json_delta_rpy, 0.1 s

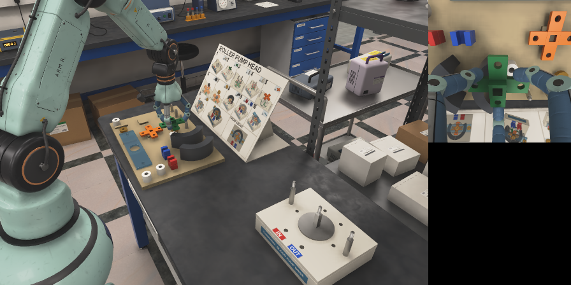R 464 138 109, 0 1 -100, 74 67 1, 59, tips 0 -33 145, 27 14 145, -43 23 147. Base. Camera -112 -650 691, 58 58 -58, 70 -72 -3

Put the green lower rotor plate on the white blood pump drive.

{"arm": {"position": {"x": -1.4, "y": -24.0, "z": 3.1}, "grip": 0.30}}
